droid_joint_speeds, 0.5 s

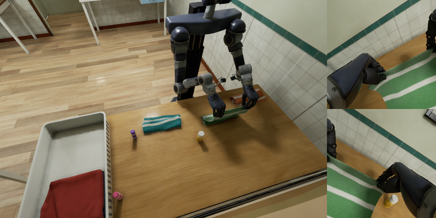R joints 4 31 -18 106 5 -78 18, 575 -95 984, 33 19 -93, 94 3 34, 0, tips 15 40 125, 23 51 126, 6 54 127, -12 47 122, -28 49 109. L joints 24 41 -51 107 7 -80 42, 568 82 983, 33 -16 -93, -94 -4 -33, 0, tips 14 -38 125, 21 -52 126, 2 -52 126, -13 -47 122, -28 -49 110. Torso joints 555. Base. Camera 976 -564 1733, -58 15 -80, 27 96 -1

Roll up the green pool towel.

[-0.01, -0.02, -0.01, 0.23, -0.04, -0.14, 0.03, 1.00, 0.000, 0.000, 0.000, 0.000, 0.000, 0.000, 0.000, 0.000, 0.000, 0.000, 0.000, 0.000, 0.000, 0.000, 0.000, 0.04, 0.00, -0.04, 0.23, -0.04, -0.13, 0.02, 1.00, 0.000, 0.000, 0.000, 0.000, 0.000, 0.000, 0.000, 0.000, 0.000, 0.000, 0.000, 0.000, 0.000, 0.000, 0.000, 0.000, 0.000, 0.000, 0.000]
